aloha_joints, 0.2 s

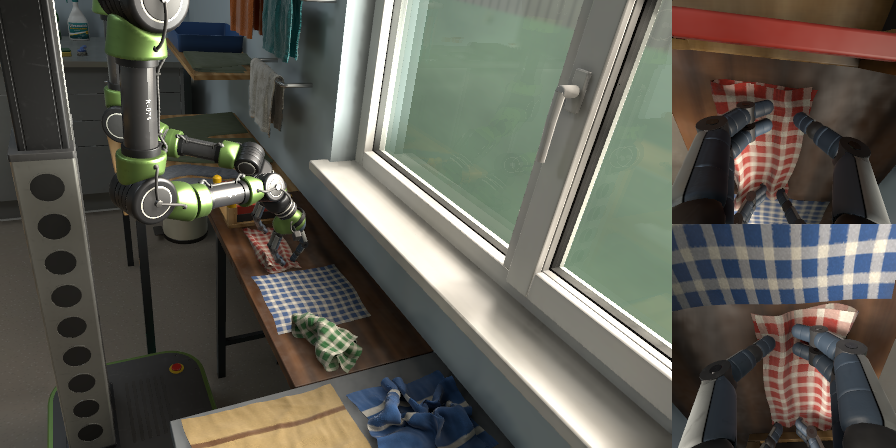R joints -24 -10 93 -21 -47 -146, 432 -97 21, 0 -1 -100, -100 0 0, 18, tips 0 -18 145, 12 17 146, -12 16 146. L joints -27 -8 92 -22 -50 -143, 440 71 27, 0 -1 -100, 100 0 0, 22, tips 0 19 144, 12 -20 146, -12 -20 146. Torso joints 738. Base. Camera -39 -1247 822, 41 77 -48, 90 -42 10
[-0.475, -0.133, 1.601, -0.392, -0.865, -2.500, 0.17, 0.000, 0.019, 0.144, 0.012, -0.020, 0.146, -0.012, -0.020, 0.146, -0.419, -0.175, 1.621, -0.372, -0.829, -2.556, 0.14, 0.000, -0.018, 0.145, 0.012, 0.017, 0.146, -0.012, 0.016, 0.146, 0.738, 0.000, 0.000, 0.000]

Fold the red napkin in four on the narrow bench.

[-0.530, -0.124, 1.662, -0.488, -1.019, -2.323, 0.16, 0.000, 0.024, 0.146, 0.012, -0.023, 0.147, -0.012, -0.023, 0.147, -0.408, -0.196, 1.706, -0.349, -0.889, -2.589, 0.23, 0.000, -0.024, 0.146, 0.012, 0.023, 0.147, -0.012, 0.023, 0.147, 0.739, 0.000, 0.000, 0.000]
